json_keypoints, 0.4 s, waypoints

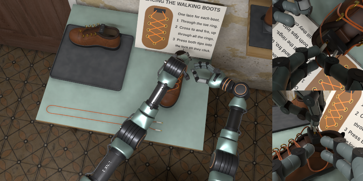R 790 -38 937, 36 88 -32, 93 -35 8, 9, tips 0 -13 145, 12 13 147, -12 12 146. L 807 35 956, 62 -10 -78, -51 71 -49, 0, tips 0 7 146, 12 -5 147, -12 -5 146. Base. Camera 147 57 2144, 35 11 -93, 31 -95 1
{"right": {"points": [747.0, -143.8, 975.3, 776.5, -33.4, 936.0, 803.2, -43.4, 938.4], "thumb": [0.0, -13.4, 145.3], "index": [11.5, 12.6, 147.1], "middle": [-11.5, 12.0, 146.2]}, "left": {"points": [732.9, 46.7, 1049.5, 802.2, 42.3, 951.1, 812.4, 28.1, 961.0], "thumb": [0.0, 7.0, 145.7], "index": [11.5, -4.8, 147.3], "middle": [-11.5, -4.6, 146.4]}, "base": [0.0, 0.0, 0.000]}

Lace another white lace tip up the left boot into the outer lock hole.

{"right": {"points": [747.1, -144.0, 975.3, 776.7, -33.7, 936.0, 803.1, -43.5, 938.4], "thumb": [0.0, -13.3, 145.3], "index": [11.5, 12.7, 147.0], "middle": [-11.5, 12.1, 146.2]}, "left": {"points": [733.0, 46.0, 1045.2, 802.5, 41.6, 946.9, 812.7, 27.5, 956.8], "thumb": [0.0, 3.4, 144.4], "index": [11.5, 0.2, 144.9], "middle": [-11.5, -2.1, 145.3]}, "base": [0.0, 0.2, 0.000]}
